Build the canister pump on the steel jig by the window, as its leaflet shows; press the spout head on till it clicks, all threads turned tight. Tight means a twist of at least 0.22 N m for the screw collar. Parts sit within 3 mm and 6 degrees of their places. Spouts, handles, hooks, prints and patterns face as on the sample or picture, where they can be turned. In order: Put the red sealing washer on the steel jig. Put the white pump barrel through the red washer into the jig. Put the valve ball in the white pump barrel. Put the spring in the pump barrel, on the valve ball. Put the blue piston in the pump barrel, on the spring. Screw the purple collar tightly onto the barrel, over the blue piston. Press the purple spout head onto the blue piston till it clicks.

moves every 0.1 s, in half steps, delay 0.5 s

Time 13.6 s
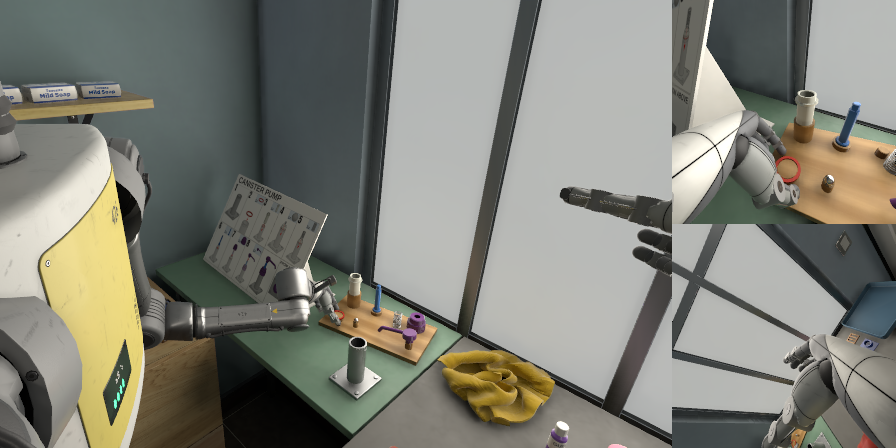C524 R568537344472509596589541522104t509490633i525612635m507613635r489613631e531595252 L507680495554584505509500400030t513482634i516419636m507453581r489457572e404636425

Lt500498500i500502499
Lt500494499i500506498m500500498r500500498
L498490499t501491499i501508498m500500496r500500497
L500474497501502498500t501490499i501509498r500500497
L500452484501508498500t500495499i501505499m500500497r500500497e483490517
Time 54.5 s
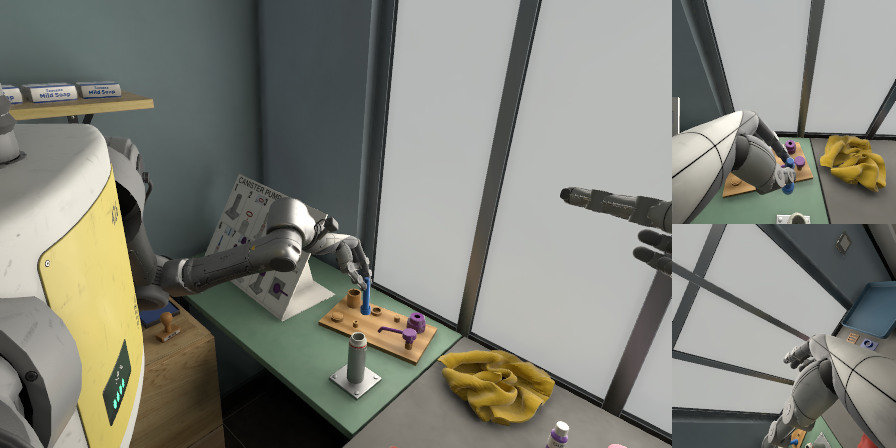C524 R568537344472509596589541522104t509490633i525612635m507613635r489613631e531595252 L520627450551582474454500411001t516462635i519437636m507451568r489453560e402626442

hold
hold
L497498497
hold
L497498495
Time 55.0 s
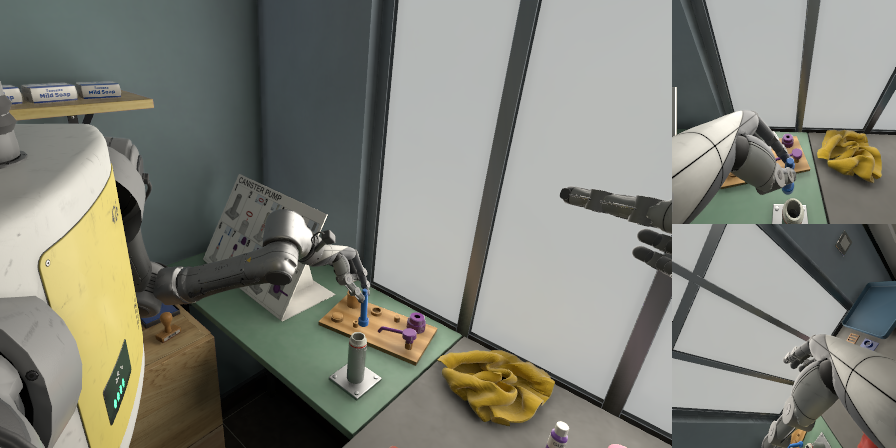C524 R568537344472509596589541522104t509490633i525612635m507613635r489613631e531595252 L519631447551582474454500411001t516462635i519437636m507451568r489453560e400627439

L495498490499500502500
L492500482496500502500
L490502475495500503500t505479492
L488504474496500505500
L490504478497500503500
L493508486497500503500t505479492
L497510495t505480493
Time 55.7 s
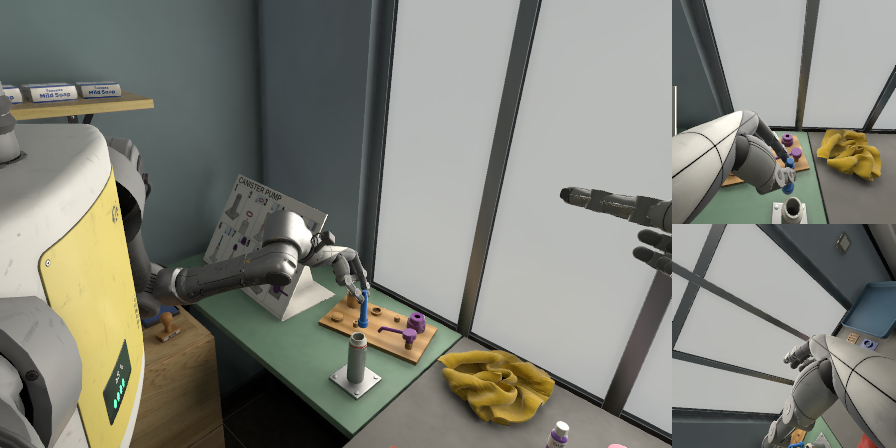C524 R568537344472509596589541522104t509490633i525612635m507613635r489613631e531595252 L518631445550582473454498411001t516462635i519437636m507451568r489453560e400628439

L498512499t505480493
L497510500t506480492
L497508500t506479492
L498504499t506479492
Lt506480493
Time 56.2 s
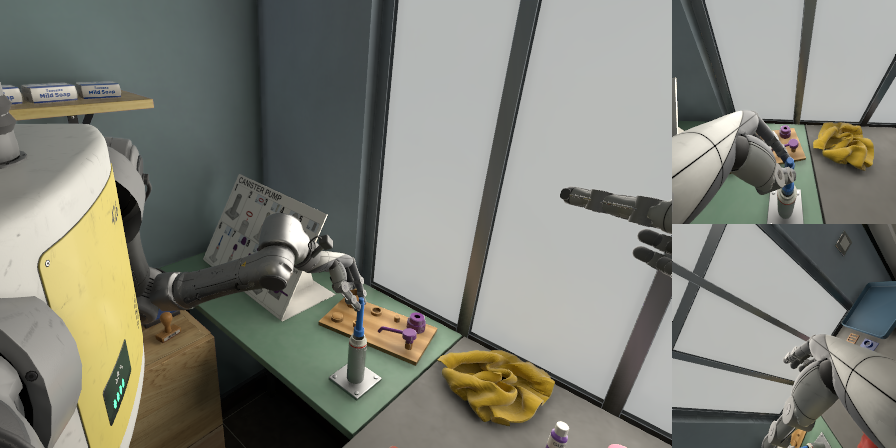C524 R568537344472509596589541522104t509490633i525612635m507613635r489613631e531595252 L516633441548583470454495411001t517462634i519437636m507451568r489453560e400629436

L498500499t506480493
Lt506480493
Lt506479493
Lt507479493
L498504499t507479492
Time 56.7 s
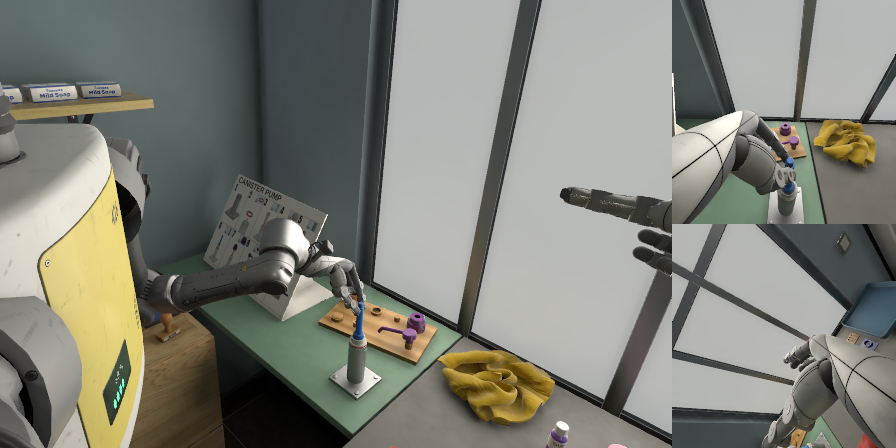C524 R568537344472509596589541522104t509490633i525612635m507613635r489613631e531595252 L516636441548583470454495411001t517462634i519437636m507451568r489453560e399630436

L498510499t507479492
L498518499t507479492
L498526499t507480492
L498530499t507480492
L497530497t507480493
L496524499t507480493e493500496
L498516499t508480493
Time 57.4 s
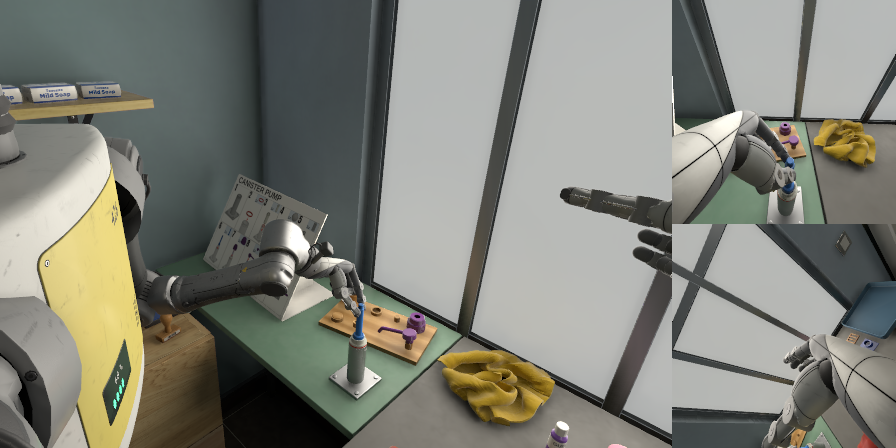C524 R568537344472509596589541522104t509490633i525612635m507613635r489613631e531595252 L516637441548582470454495411001t517461634i519437636m507451568r489453560e398630435

Lt508479493
Lt508479492
Lt508479492
Lt508479492
Lt507484495i501516494
